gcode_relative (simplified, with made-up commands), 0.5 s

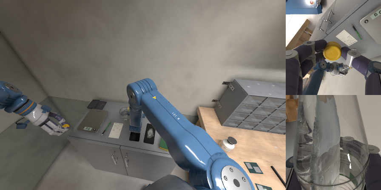R 642 -389 106, 71 -66 -26, 18 -20 96, 0, tips 0 -3 140, 12 3 142, -12 3 142. L 593 85 300, -14 -37 -92, 99 -10 -11, 21, tips 0 19 145, 12 -19 146, -12 -19 146. Camera 150 -49 743, 62 -45 -65, -58 -82 1

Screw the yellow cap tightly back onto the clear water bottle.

T1 G91 G1 X4.8 Y5.3 Z-11.7 A14.5 B-12.6 C-1.6 S0.0
T2 G91 G1 X0.0 Y0.0 Z0.0 A0.0 B0.0 C0.0 S5.9
